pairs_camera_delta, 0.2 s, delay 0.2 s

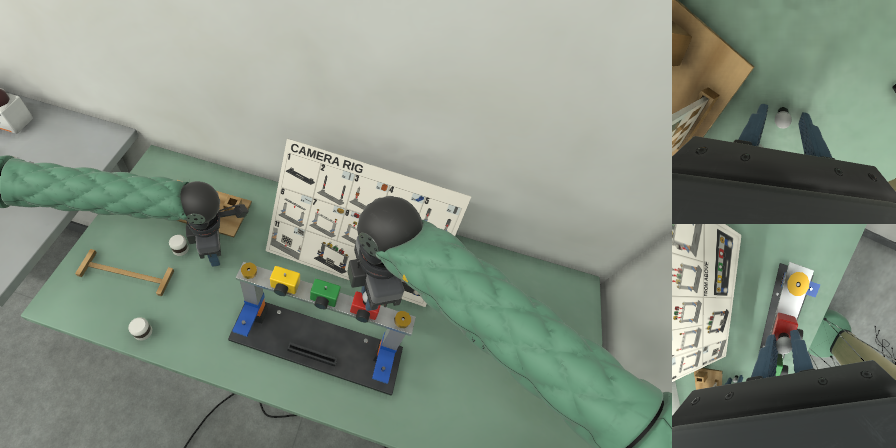R 59 128 762, -7 58 81, 21 80 -56, 20. L -300 70 1075, -7 55 83, 22 82 -52, 44. Base. Camera 978, 8 -55 -83

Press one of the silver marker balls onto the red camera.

R: position x=+0 y=+2 z=+3 grip=+20 | L: position x=+0 y=-1 z=+0 rotation rx=+0.2 ry=-0.7 rz=-0.1 grip=-34 | base forward=+0 left=+0 turn_left=+0.0
